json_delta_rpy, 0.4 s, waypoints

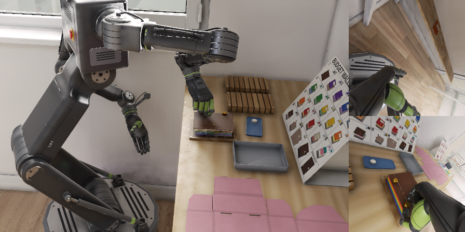R 343 -242 826, 0 1 -100, 13 -99 -1, 11, tips 17 28 107, 17 66 108, 7 43 75, -10 40 66, -21 39 59. L 175 -23 607, -40 -91 -8, -52 16 84, 96, tips 15 12 123, 21 -106 124, 4 -106 125, -13 -107 122, -28 -104 102. Base. Camera -338 -1427 1616, 37 78 -51, 91 -41 3

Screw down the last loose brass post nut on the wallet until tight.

{"right": {"position": {"x": 0.7, "y": -1.2, "z": -1.0}, "rotation": {"roll": -0.3, "pitch": -0.1, "yaw": 41.3}, "thumb": {"thumb_x": -0.2, "thumb_y": -0.3, "thumb_z": -0.3}, "index": {"index_x": 0.6, "index_y": 0.2, "index_z": -0.2}, "middle": {"middle_x": 0.0, "middle_y": 0.0, "middle_z": -0.3}, "ring": {"ring_x": -0.1, "ring_y": -0.1, "ring_z": -0.9}, "little": {"little_x": -0.4, "little_y": -0.1, "little_z": -0.6}}, "left": {"position": {"x": 0.1, "y": -0.1, "z": 0.1}}, "base": {"forward": 0.1, "left": 0.1, "turn_left": 0.0}}
